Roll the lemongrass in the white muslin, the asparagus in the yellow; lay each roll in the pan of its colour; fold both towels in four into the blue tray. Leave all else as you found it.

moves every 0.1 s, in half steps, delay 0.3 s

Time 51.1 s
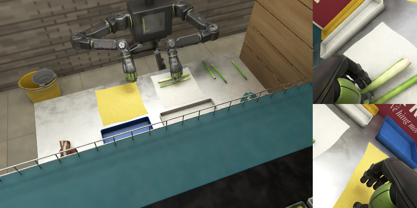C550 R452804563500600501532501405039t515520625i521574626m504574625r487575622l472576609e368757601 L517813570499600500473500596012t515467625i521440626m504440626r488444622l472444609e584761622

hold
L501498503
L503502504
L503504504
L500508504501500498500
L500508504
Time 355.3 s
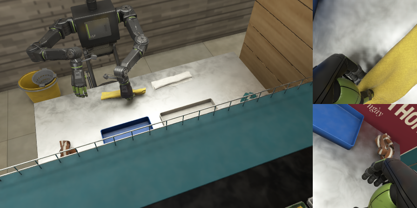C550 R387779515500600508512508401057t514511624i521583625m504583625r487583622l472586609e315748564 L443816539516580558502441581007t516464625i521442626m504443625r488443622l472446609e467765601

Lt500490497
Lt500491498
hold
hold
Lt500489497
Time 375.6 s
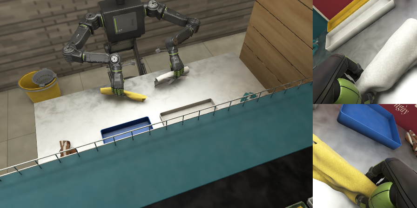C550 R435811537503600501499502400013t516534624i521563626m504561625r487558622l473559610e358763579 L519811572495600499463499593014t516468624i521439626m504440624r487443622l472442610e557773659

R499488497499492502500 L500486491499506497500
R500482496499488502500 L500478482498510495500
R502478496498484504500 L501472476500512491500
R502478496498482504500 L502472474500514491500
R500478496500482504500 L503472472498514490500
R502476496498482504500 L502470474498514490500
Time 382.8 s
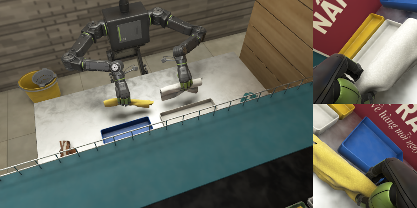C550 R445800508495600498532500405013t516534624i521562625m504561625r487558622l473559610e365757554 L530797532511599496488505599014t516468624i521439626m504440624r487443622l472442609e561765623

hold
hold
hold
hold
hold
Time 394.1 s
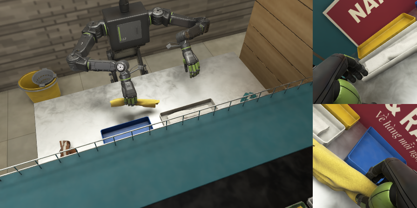C550 R456798506496600496537498407012t516535624i521562625m504561625r487558622l473559610e372756552 L539785552508598480464521591055t515488624i521418626m504418625r487418622l472415609e571763645

R566484490496492498500 L456488545502492501500
R562484489496492498500 L459490544500492500500
R549486492496492498500 L467490537500492500500
R532490494 L475492526
R517492498498498499500 L485494512
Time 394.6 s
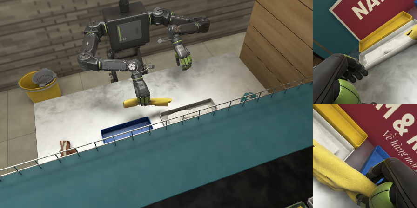C550 R475794503498600493544495410012t516535624i521562625m504561625r487558622l473559610e389754550 L528782564510598481456521587055t515488624i521418626m504418625r487418622l472415609e570762643

hold
hold
hold
L496498503500498500500
hold
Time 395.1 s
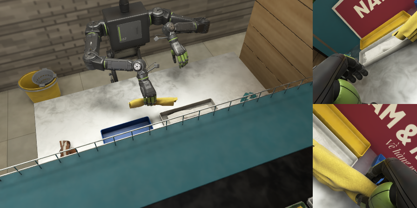C550 R481792501498600492546494412012t516535624i521562625m504561625r487558622l473559610e397753550 L524781569510598481453521586055t515488624i521418626m504418625r487418622l472415609e569761640

R496498500
hold
R496498500
hold
hold
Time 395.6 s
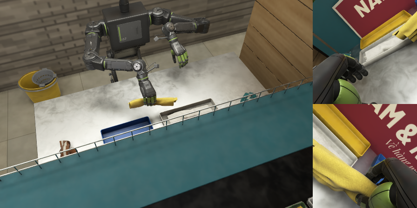C550 R481793501498600492546493412012t516535624i521562625m504561625r487558622l473559610e397753550 L524782569510598482453521586055t515488624i521418626m504418625r487418622l472415609e569761640

hold
R496496503
R495496502 B500500501
R491496500 B501501502
R487498500498502499500 B501501504
R485498499 B500501505
R483498498500502500500 L499498502 B500501506
R479496498 B501502506
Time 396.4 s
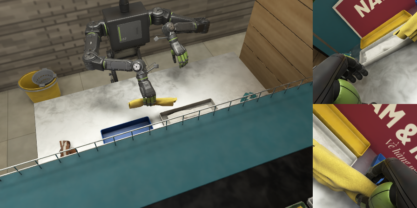C550 R481793501498600492546493412012t516535624i521562625m504561625r487558622l473559610e396754550 L524781569510598482452521585055t515488624i521418626m504418625r487418622l472415609e570761640

R476496499500504500500 B501502507
R475498496 B501502509
R472498497500504500500 B501502510
R468496497500504500500 B501503511
R464496495500506500500 B501503512
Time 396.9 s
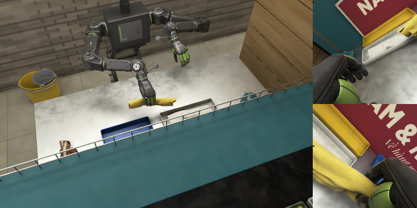C550 R480793501498600491546493412012t516535624i521562625m504561625r487558622l473559610e396754548 L527781571510598482451521584055t515488624i521418626m504418625r487418622l472415609e571761643

R462496496501506498500 B502503513
R462498496500506500500 B502504514
R456498493500506500500 B502504515
R458498494500506500500 B501504515
R454496494500506500500 B502504516
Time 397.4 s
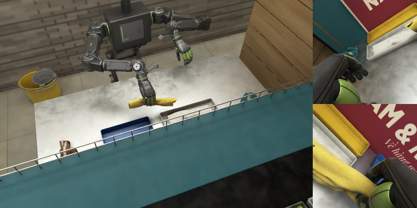C550 R480792501499600491546493412012t516535624i521562625m504561625r487558622l473559610e395754546 L532782575511598482447521582055t515488624i521418626m504418625r487418622l472415609e573761648

R449496494500506500500 B502504517
R449496494500508500500 B502505518
R448498491500508500500 B502505519
R446498492500508500500 B502505520
R446498492500508500500 B502505520
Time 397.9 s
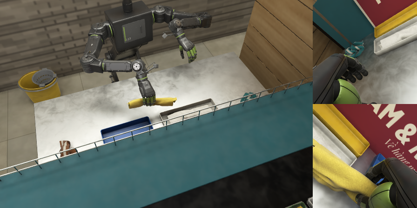C550 R480793501499600491546493412012t516535624i521562625m504561625r487558622l473559610e394754544 L539781580512598483442521579055t515488624i521418626m504418625r487418622l472415609e576761656

R441498492500508500500 B502505520
R439496491500508500500 B502505521
R437496492502508501500 B503506523
R438496493502510501500 B503506523
R439498491500510500500 B502506523
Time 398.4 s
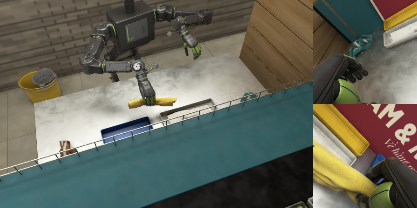C550 R480793501499600491546493411012t516535624i521562625m504561625r487558622l473559610e393754541 L548782588513598484437521574055t515488624i521418626m504418625r487418622l472415609e578761666

R438498490500508500500 B502506523
R432496492500508500500 B503506524
R433496490500510500500 B503506524
R434498488500510500500 B502506524
R433496490500510500500 B502506525
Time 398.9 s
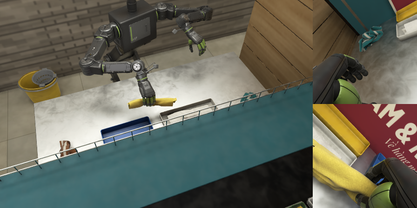C550 R480793501498600492546493412012t516535624i521562625m504561625r487558622l473559610e393755540 L557782597515598485430521569055t515488624i521418626m504418625r487418622l472415609e580761678

R429496493500510500500 B503507525
R430496491499510502500 B503507526
R433498490499510502500 B503506525
R431498489500510500500 B503506526
R429498490500510500500 B503507525
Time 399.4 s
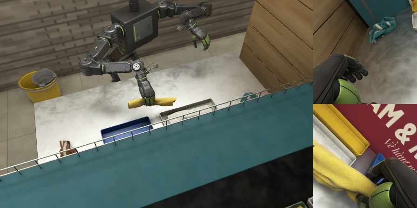C550 R480793501499600492546493412012t516535624i521562625m504561625r487558622l473559610e393755539 L565781608516598487424521562055t515488624i521418626m504418625r487418622l472415609e581761691

R430496491500510500500 B503507525
R432496492500512500500 B502506525
R430496491500512500500 B502506525
R430496491500510500500 B503506525
R433496490500508500500 B503506524
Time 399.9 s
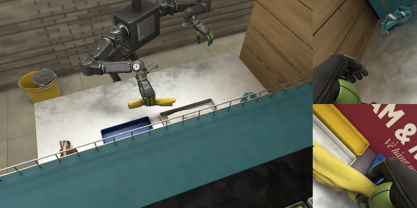C550 R480793501499600491546493412012t516535624i521562625m504561625r487558622l473559610e394755540 L573781620517598488419521554055t515488624i521418626m504418625r487418622l472415609e581761704

R436498489500510500500 B503506525
R437498492500510500500 B503506524
R436496494500510500500 B503506524
R437496492499510502500 B502506523
R437496492499508502500 B502506523
